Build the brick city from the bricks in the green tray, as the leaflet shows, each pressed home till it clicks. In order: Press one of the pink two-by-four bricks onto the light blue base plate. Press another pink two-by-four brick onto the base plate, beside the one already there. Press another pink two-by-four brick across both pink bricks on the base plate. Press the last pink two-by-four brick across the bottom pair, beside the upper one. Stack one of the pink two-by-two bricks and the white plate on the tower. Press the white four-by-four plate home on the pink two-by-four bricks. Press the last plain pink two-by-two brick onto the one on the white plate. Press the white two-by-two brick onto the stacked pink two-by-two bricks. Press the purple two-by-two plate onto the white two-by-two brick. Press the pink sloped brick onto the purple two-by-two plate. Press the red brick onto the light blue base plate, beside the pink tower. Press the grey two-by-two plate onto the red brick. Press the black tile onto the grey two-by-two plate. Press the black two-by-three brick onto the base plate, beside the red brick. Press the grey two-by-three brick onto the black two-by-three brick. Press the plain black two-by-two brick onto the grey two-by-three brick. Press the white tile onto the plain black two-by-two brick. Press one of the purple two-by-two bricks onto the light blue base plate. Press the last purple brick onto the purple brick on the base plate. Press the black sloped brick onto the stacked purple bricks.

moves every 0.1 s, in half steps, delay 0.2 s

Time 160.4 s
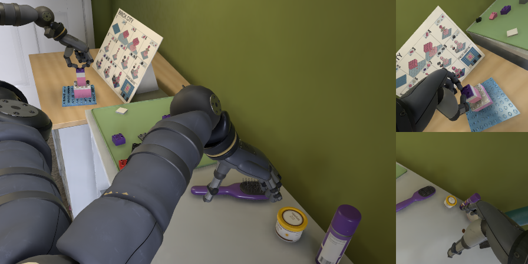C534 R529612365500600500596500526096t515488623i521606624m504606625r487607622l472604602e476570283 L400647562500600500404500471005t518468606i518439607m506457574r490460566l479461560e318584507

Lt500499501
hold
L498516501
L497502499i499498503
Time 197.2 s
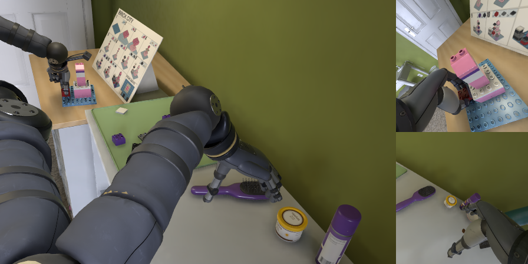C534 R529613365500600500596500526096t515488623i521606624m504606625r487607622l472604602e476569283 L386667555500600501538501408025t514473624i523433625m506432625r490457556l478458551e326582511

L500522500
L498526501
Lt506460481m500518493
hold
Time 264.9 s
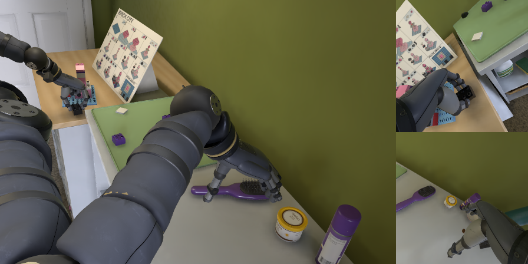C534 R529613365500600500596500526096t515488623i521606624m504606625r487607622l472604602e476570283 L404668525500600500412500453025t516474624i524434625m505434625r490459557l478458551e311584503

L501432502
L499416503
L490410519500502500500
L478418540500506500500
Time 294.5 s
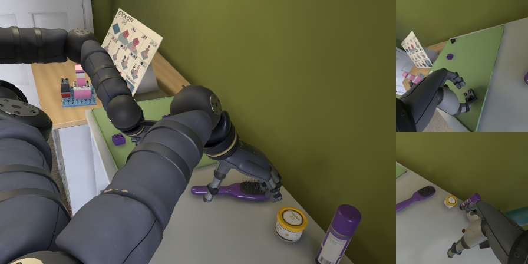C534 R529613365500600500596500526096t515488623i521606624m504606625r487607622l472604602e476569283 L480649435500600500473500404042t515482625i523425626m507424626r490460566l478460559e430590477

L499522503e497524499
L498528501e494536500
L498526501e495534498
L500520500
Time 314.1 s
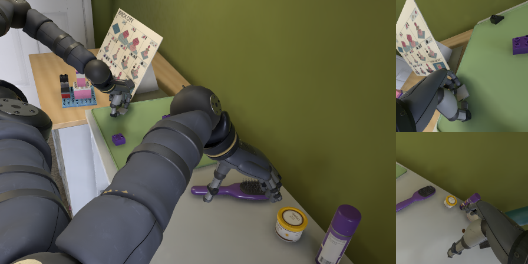C534 R529613365500600500596500526096t515488623i521606624m504606625r487607622l472604602e476569283 L448663512500600500465500406026t516482607i516425607m506456574r490460566l479460559e371583517

Lt500496500i500504501
Lt500495500
L500504500500502500500i501505501
Li501505501
Li501505500
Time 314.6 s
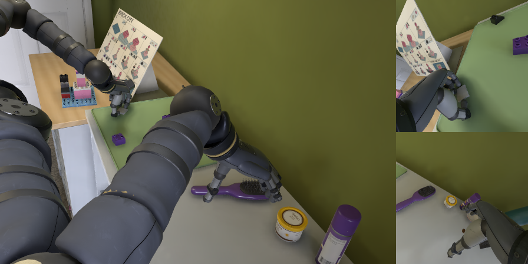C534 R529613365500600500596500526096t515488623i521606624m504606625r487607622l472604602e476569283 L448663512500600500465500406021t516478607i517428607m506456574r490460566l479460559e371583517

Li500505500
Lt501497500i500505500
Lt501500500i500501500r500500499
Lt500497499i500502499m500500498r500500498l500500498
Lt500496498i500504498m500500497r500500497
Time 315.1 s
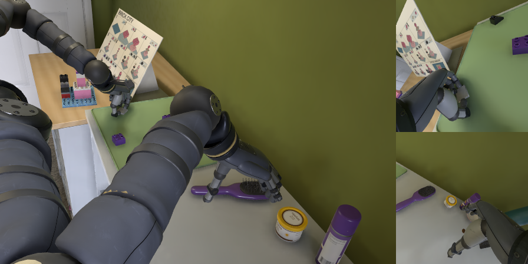C534 R529613365500600500596500526096t515488623i521606624m504606625r487607622l472604602e476569283 L448663512500600500465500406017t517476606i517433607m506456574r490460566l479460559e370583517

Li501504499m500500497r500500497l500500497
Lt500495499i501506499m500500497r500500497
L498502501m500500497r500500497l501500498
L498496501m500500497r500500497l501499498e498494501
L498490501e501486502
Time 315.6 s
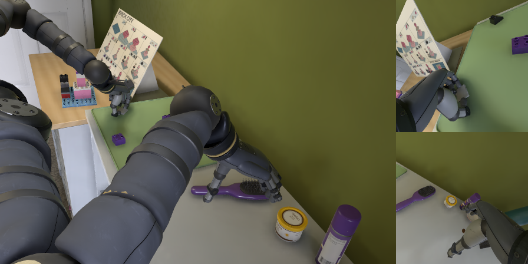C534 R529613365500600500596500526096t515488623i521606624m504606625r487607622l472604602e476569283 L448663512500600500465500406016t517475606i517433607m506456570r490460562l479460556e370583517

L500484500m500500497r500500497l500500498
L500482500
L500488500m500500497r500499497l500500498
hold
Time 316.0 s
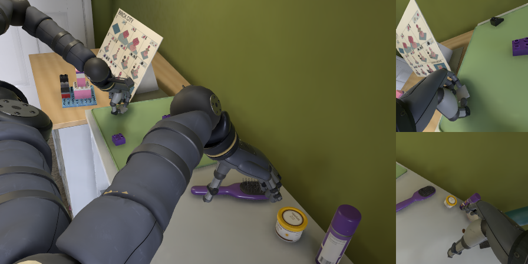C534 R529613365500600500596500526096t515488623i521606624m504606625r487607622l472604602e476569283 L448661512500600500465500406016t517475607i517433608m506456567r490460559l479460554e370581517

Lm500499498l500499498
hold
L500496500m500499498r499499499l500499499
L496478501500498500500
L488460509499496498500
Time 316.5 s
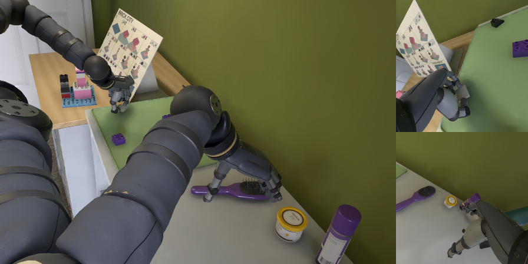C534 R529613365500600500596500526096t515488623i521606624m504606625r487607622l472604602e476569283 L448660512500600500465500406016t517475607i517433608m506456564r491459557l479459551e370581517

L465448528499490498500i501506497r500498499
L443448547499484498500
L428456558499480498500e415478499
L422466565499480498500e411484494
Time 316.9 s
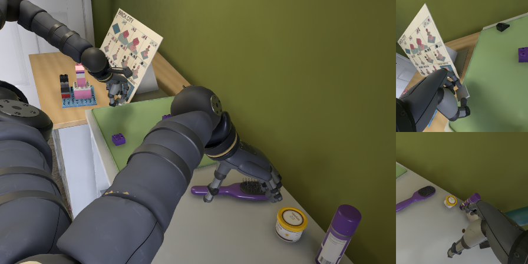C534 R530613365500600500596500526096t515488623i521606624m504606625r487607622l472604602e476569283 L445652514501600500468500405016t517475607i517433608m506455563r490458556l478459551e364578518

L419474568499478498500e411492490
L419478568499476498500e416498486
L419480568499476498500e421500482
L416480567501478497500
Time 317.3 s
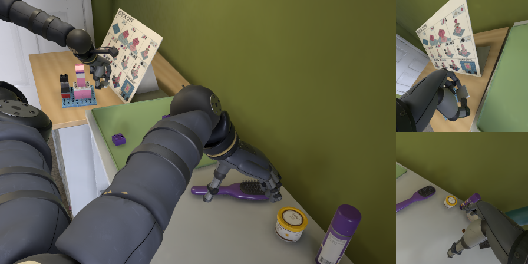C534 R529612365500600500596500526096t515488623i521606624m504606625r487607622l472604602e476569283 L429644528503600500483500401016t517475607i517433608m506455563r490457556l478458551e346574517

L417480569501478497500
L417480569501476497500
L419480568501476497500
L416482567501478497500
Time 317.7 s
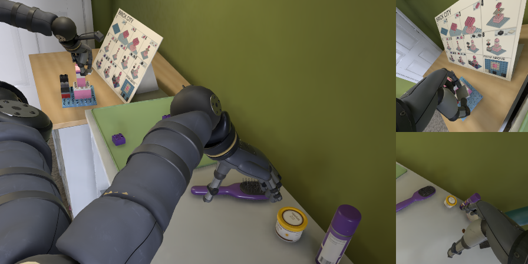C534 R529613365500600500596500526096t515488623i521606624m504606625r487607622l472604602e476569283 L408639545505600500502500400016t517475607i517433608m506455563r490457556l478458551e325576511

L416486567501478497500
L418494566501476497500
L427520561501478497500
L438546552502482499500
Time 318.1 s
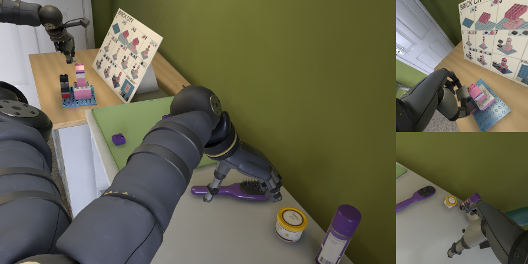C534 R529613365500600500596500526096t515488623i521606624m504606625r487607622l472604602e476569283 L390636560508600502519500402016t517475607i517433608m506455563r490457556l478458551e315579505

L462568531500490500500e499504498
L489578510e511502507
L500572500e516504509
L501554497e513506506
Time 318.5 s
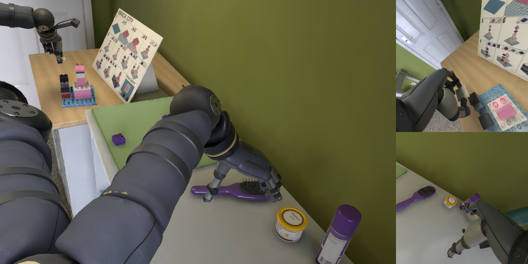C534 R529612365500600500596500526096t515488623i521606624m504606625r487607622l472604602e476569283 L380645569508600502530500405016t517475607i517433608m506455563r490457556l478458551e314580505

L501528497e508504504
Le503500501
hold
hold
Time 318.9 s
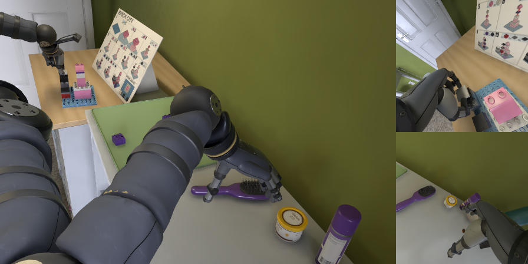C534 R529613365500600500596500526096t515488623i521606624m504606625r487607622l472604602e476569283 L380657569508600503530500405016t517475607i517433608m506455563r490457556l478458551e316581506

L500508500502498499500
L500514500501496497500
L501514502
L501508502
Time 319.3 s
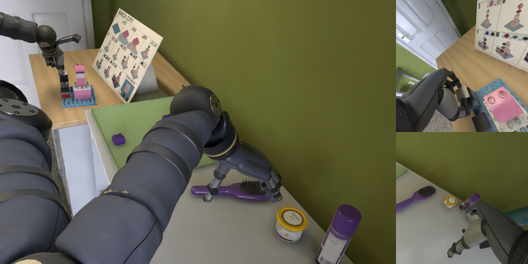C534 R529613365500600500596500526096t515488623i521606624m504606625r487607622l472604602e476569283 L380658568509600503531501405016t517475607i517433608m506455563r490457556l478458551e317581506

L498504501500498500500
L497502499500496500500
L497502497500498500500
L499502496500504500500
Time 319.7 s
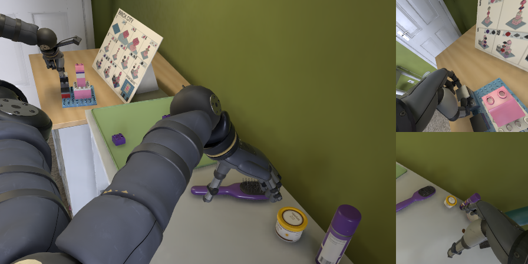C534 R529613365500600500596500526096t515488623i521606624m504606625r487607622l472604602e476569283 L380659569510599504532500405016t517475607i517433608m506455563r490457556l478458551e317581507

L502502499500506500500
L504502500500506500500
L503502503500502500500
L501502504500496500500
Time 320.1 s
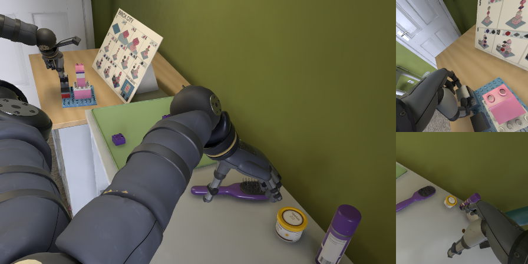C534 R529613365500600500596500526096t515488623i521606624m504606625r487607622l472604602e476569283 L380659568510599503531500405016t517475607i517433608m506455563r490457556l478458551e317582506

L497502503500492500500
L496502501500494500500
L496502500
L499502496500504500500
